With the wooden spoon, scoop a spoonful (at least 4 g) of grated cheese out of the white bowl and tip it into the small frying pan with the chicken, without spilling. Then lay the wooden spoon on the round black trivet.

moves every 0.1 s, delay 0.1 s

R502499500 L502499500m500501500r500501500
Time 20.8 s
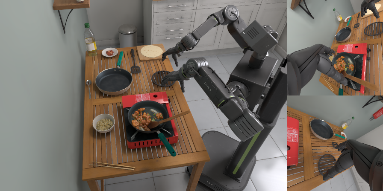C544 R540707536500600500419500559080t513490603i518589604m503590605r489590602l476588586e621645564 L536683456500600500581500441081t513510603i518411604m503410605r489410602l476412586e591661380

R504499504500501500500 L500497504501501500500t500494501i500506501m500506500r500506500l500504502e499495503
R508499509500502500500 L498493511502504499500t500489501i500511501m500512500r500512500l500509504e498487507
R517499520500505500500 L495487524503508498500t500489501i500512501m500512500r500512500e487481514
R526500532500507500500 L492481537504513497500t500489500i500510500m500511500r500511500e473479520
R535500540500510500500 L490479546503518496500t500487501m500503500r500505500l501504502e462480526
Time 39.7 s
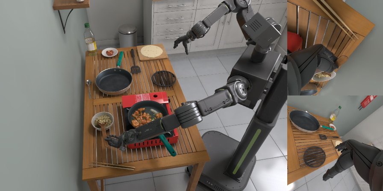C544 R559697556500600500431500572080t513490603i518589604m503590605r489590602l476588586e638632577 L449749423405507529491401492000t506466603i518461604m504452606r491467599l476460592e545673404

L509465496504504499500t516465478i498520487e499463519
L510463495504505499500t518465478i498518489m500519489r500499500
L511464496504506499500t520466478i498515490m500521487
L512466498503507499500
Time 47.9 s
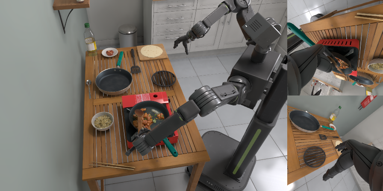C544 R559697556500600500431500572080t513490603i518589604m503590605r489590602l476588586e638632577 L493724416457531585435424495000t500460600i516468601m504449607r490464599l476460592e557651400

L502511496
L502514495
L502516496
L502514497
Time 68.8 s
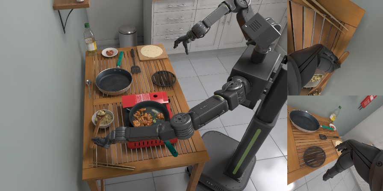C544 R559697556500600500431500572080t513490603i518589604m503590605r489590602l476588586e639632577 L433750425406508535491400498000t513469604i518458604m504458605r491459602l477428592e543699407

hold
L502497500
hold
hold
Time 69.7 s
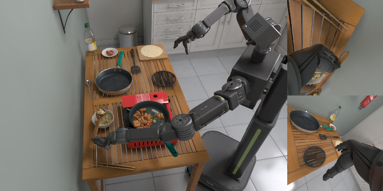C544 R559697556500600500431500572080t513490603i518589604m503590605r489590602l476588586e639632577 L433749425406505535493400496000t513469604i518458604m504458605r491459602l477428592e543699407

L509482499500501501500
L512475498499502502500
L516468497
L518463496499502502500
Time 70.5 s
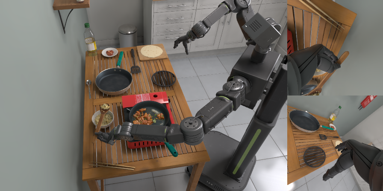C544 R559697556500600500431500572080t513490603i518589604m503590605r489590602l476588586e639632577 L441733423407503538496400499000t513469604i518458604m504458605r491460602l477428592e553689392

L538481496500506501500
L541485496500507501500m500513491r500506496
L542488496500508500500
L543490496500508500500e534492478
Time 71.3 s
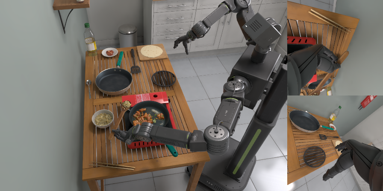C544 R559697556500600500431500572080t513490603i518589604m503590605r489590602l476588586e638632577 L465725419414502551497400500000t513469604i518458604m504459604r489461600l476428592e574684377

L538502491499510500500
L535504490499511501500
L530503490497511502500
L524500492495510504500
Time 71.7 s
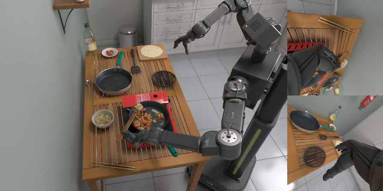C544 R559697556500600500431500572080t513490603i518589604m503590605r489590602l476588586e638632577 L477726416420503560498400501000t513469604i518458604m504459604r489461600l476428592e584685373

L516492495490508507500
L510485498486506510500t504461475m501512493r501504498
L506477501483504512500
L504474503481503514500
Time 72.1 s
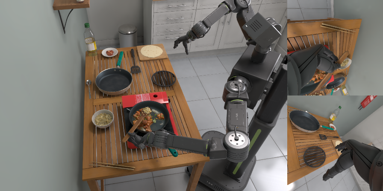C544 R559697556500600500431500572080t513490603i518589604m503590605r489590602l476588586e638632577 L482724415425503566506401512000t513469604i518457604m503459604r489461600l476428592e589683372

L503472506481502515500e506482500
L504471508481502515500e507483500
L505472510481502514500e507485500
L507473512481502514500e507489500
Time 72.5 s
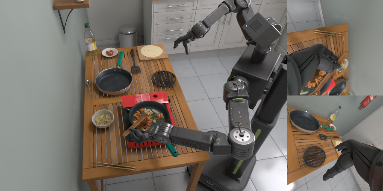C544 R559697556500600500431500572080t513490603i518589604m503590605r489590602l476588586e638632577 L483717416426505567520407529000t513469604i518457604m503459604r489461601l476428592e590679372

L508474513481502514500
L509475515481502515500
L510475517481502515500
L512477518481502516500m502513492
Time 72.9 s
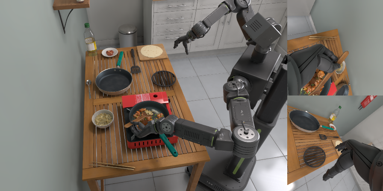C544 R559697556500600500431500572080t513490603i518589604m503590605r489590602l476588586e638632577 L485708420427508567537421549000t513469604i518457604m503459604r489461601l476428592e593677372

L513477519480502516500
L514479520480502516500
L514482521481501515500
L513484520484501513500
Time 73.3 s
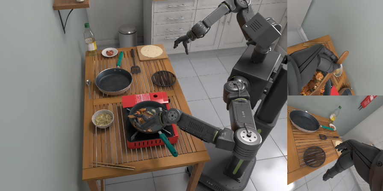C544 R559697556500600500431500572080t513490603i518589604m503590605r489590602l476588586e638632577 L489701426427510567550441563000t513469604i518457604m503459604r489461601l476428592e595680371

L511488516487501510500
L509491511491501507500
L506495506495501505500
hold
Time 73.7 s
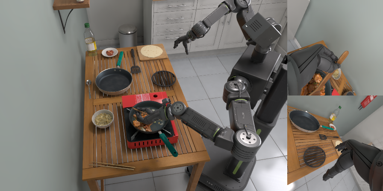C544 R559697556500600500431500572080t513490603i518589604m503590605r489590602l476588586e638632577 L492698431426511566556456570000t513469604i518457604m503459604r489461600l476428592e595681371

hold
hold
hold
hold
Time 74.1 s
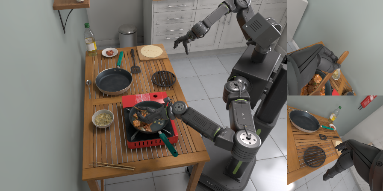C544 R559697556500600500431500572080t513490603i518589604m503590605r489590602l476588586e638632577 L492698431426510567557458570000t513469604i518457604m503459604r489461600l476428592e595682371

hold
hold
hold
hold
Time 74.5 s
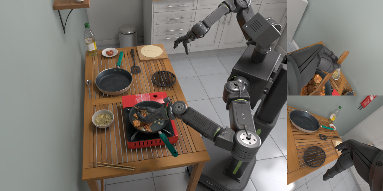C544 R559697556500600500431500572080t513490603i518589604m503590605r489590602l476588586e638632577 L492698431426510567558458570000t513469604i518457604m503459604r489461600l476428592e595682371

hold
hold
hold
hold
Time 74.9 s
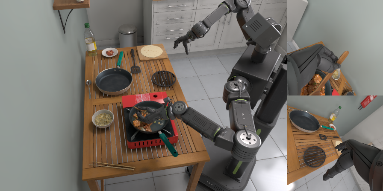C544 R559697556500600500431500572080t513490603i518589604m503590605r489590602l476588586e638632577 L492698431426510567558458570000t513469604i518457604m503459604r489461600l476428592e595682371

hold
Lt503461475m501512493r501503499
hold
hold
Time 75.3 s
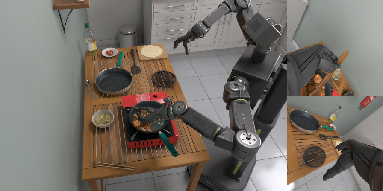C544 R559697556500600500431500572080t513490603i518589604m503590605r489590602l476588586e638632577 L492698431426510567558458570000t513469604i518457604m503459604r489461601l476428592e595682371

hold
Li498521487r501505498
hold
hold
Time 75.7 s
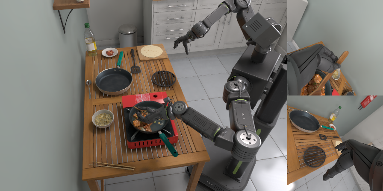C544 R559697556500600500431500572080t513490603i518589604m503590605r489590602l476588586e638632577 L492698431426510567558458570000t513469604i518457604m503458605r489461601l476428592e595682371

hold
hold
hold
hold
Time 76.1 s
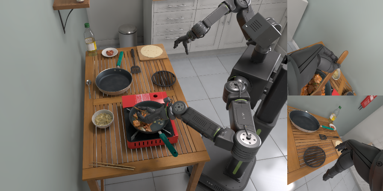C544 R559697556500600500431500572080t513490603i518589604m503590605r489590602l476588586e638632577 L492698431426510567558458570000t513469604i517457604m503459605r489461601l476428592e595682371

hold
hold
hold
hold
hold
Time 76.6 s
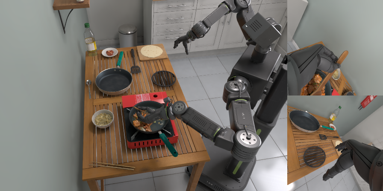C544 R559697556500600500431500572080t513490603i518589604m503590605r489590602l476588586e638632577 L492698431426510567558458570000t513469604i517457604m503459605r489461601l476428592e595682371

hold
Lt502462475r502505497
hold
hold
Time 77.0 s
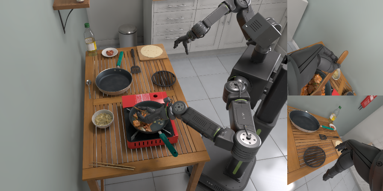C544 R559697556500600500431500572080t513490603i518589604m503590605r489590602l476588586e638632577 L492698431426510567558458570000t513469604i517457604m503459605r491461601l477428592e595682371

hold
Lr500504497
hold
hold
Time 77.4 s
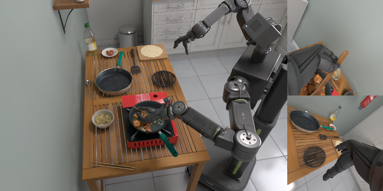C544 R559697556500600500431500572080t513490603i518589604m503590605r489590602l476588586e638632577 L492698431426510567558458570000t513468604i517457604m503459605r490461601l477428592e595682371

hold
Lr500503498
hold
L502496501
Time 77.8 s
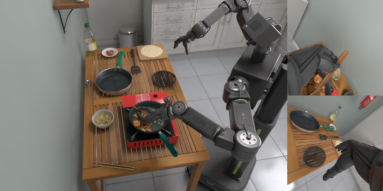C544 R559697556500600500431500572080t513490603i518589604m503590605r489590602l476588586e638632577 L492698431426510567558458570000t513468604i517457604m503458605r490461600l477428592e595682371

L502490501
L501484505501500499500
L501480513504501498500
L500484527508503496500
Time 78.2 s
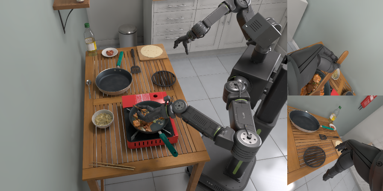C544 R559697556500600500431500572080t513490603i518589604m503590605r489590602l476588586e638632577 L492695432426510567557457570000t513468604i517457604m503458605r489461600l476428592e595681371

L499495542513504494500
L499508555516506492500
L499518563517506491500
L500523567517507490500
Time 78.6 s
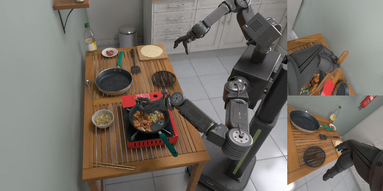C544 R559697556500600500431500572080t513490603i518589604m503590605r489590602l476588586e638632577 L492694445430506571557444561000t513468604i517457604m503458605r489460600l476428592e587681373

L502526568515507489500
L503527567513508488500
L505528567511508488500
L505528566510508487500
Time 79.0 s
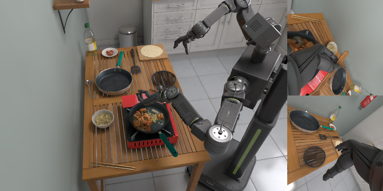C544 R559697556500600500431500572080t513490603i518589604m503590605r489590602l476588586e638632577 L493702466436503577553429546000t513468604i517457604m503458605r489460600l476428592e571684379

L507529566508507487500
L508531565506507486500
L509531565504507486500
L510532564503507485500e457510546
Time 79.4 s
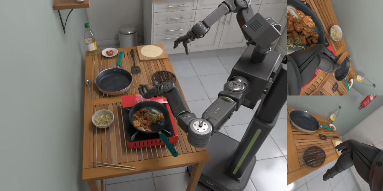C544 R559697556500600500431500572080t513490603i518589604m503590605r489590602l476588586e638632576 L496713490444505582543417535000t513468604i517457604m503458605r489460600l476428592e552688393

L510532564501506485500
L511533563499505484500
L512534562497505484500
L514534562496504483500
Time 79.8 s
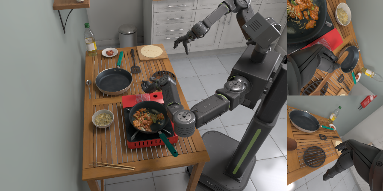C544 R559697556500600500431500572080t513490603i518589604m503590605r489590602l476588586e638632576 L499724510450515586530411533000t513468604i517457604m503458605r489460600l476428592e540691409

L515534561495504483500
L516535561494503482500t502462475m501513492r501503499e477510565
L517536560492502482500e481508568
L517536559491501481500
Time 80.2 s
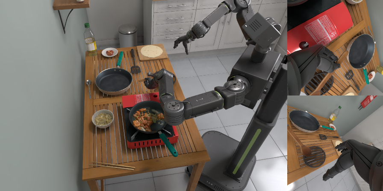C544 R559697556500600500431500572080t513490603i518589604m503590605r489590602l476588586e638632576 L504736529458529586514409538000t513468604i517457604m504458605r490460601l476428592e533695429

L518537559490500481500
L518537557489499481500
L519537554489498482500
L517535545490498484500
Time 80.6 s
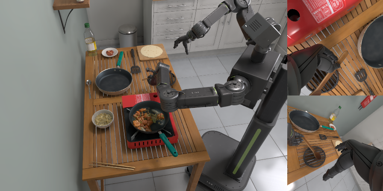C544 R559697556500600500431500572080t513490603i518589604m503590605r489590602l476588586e638632576 L510749548465547581496413549000t513468604i517457604m504458605r490460601l476427592e532698452

L513532532492498488500
L508528519495499493500
L505525509
L502521503
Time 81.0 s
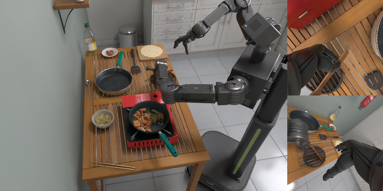C544 R559697556500600500431500572080t513490603i518589604m503590605r489590602l476588586e639632576 L514759556469557576486418556000t513468604i517457604m504458605r490460601l476427592e535703465

L501516500
L501511499
L500509500r501504498l499494499
hold
